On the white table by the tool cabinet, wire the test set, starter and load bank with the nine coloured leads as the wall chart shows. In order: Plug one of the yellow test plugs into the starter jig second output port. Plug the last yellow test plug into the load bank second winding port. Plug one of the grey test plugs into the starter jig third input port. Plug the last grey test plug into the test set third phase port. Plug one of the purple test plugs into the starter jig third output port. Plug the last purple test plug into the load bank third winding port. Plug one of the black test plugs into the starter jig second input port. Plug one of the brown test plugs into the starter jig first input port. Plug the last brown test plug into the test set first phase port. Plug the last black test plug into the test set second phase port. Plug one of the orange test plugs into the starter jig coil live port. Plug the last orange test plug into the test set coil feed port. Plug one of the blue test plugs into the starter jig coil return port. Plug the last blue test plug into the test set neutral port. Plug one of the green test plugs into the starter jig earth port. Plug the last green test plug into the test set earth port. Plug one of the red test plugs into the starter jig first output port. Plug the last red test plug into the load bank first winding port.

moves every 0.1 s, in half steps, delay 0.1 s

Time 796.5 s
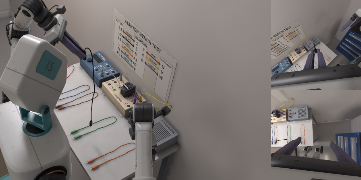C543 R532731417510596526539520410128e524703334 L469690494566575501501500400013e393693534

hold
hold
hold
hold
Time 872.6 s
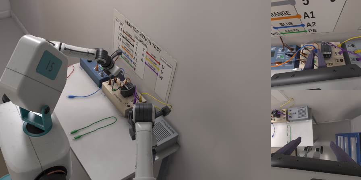C543 R532731416510596526539520410128e524703334 L512793579546581537563500423013e407726548

L496542498505500494500
L498530499502500496500
L498518499
L496510503
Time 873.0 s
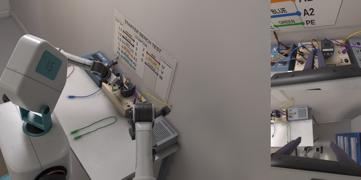C543 R532731417510596526539520410128e524703334 L512803579551575542563500423013e405731548

L492504512
L487502522
L482502527
L480500530
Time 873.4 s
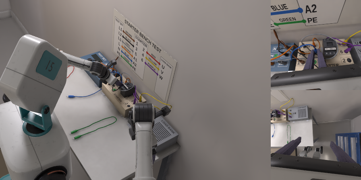C543 R532731416510596526539520410128e524703334 L510804581551575542563500423013e404732548

L483500529
L487500522e496494500
hold
hold
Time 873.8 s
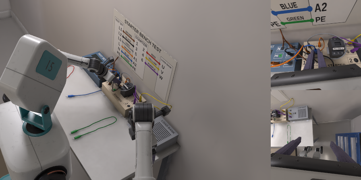C543 R532731417511596526539520410128e524703334 L506804587551575541563500423013e401732548

L504498493
L510498485
L513498479
L513498479
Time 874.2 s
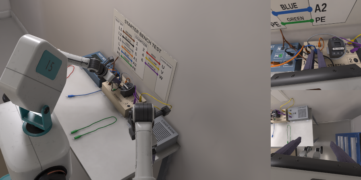C543 R532731417511596526539520410128e524703334 L507804586551575542563500423013e402731548

L510500485
L507502490
hold
L501506498
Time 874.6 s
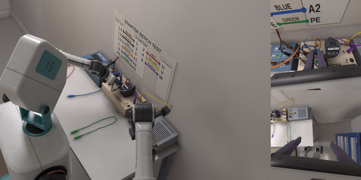C543 R532731417510596526539520410128e524703334 L509804582551575542564500423013e403731548

L498512499
L497518501499500502500
hold
hold
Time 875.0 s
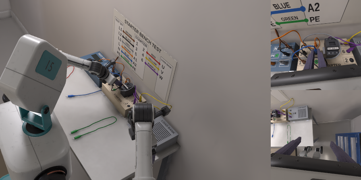C543 R532731416511596526539520410128e524703334 L509805582551575542564500423013e404732548

hold
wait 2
L500498500500500500500
L502492501
L502488501
